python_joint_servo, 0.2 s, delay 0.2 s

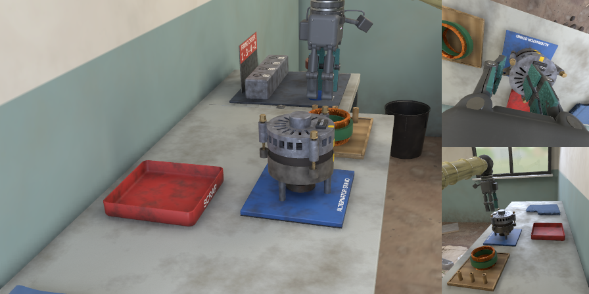R joints 117 45 83 106 109 95 -97, 692 -167 982, 4 0 -100, 38 93 2, 46. Torso joints 431. Camera 893 836 1318, 1 -91 -41, -100 2 -6
arm.servo_j([2.038, 0.794, 1.441, 1.857, 1.909, 1.654, -1.698])
arm.gripper.move(0.046)
torso.move(0.431)

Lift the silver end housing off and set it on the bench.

arm.servo_j([2.088, 0.790, 1.383, 1.889, 1.834, 1.529, -0.902])
arm.gripper.move(0.065)
